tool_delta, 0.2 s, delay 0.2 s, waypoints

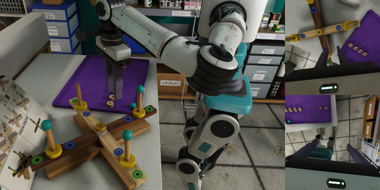R 162 221 1121, 0 100 0, 30 0 96, 128. L -76 408 599, 0 100 -1, -55 0 84, 37. Base. Camera 568, 2 57 82, 100 -3 0

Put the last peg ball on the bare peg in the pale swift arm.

R500500500 L431548545500499512500 B499500500
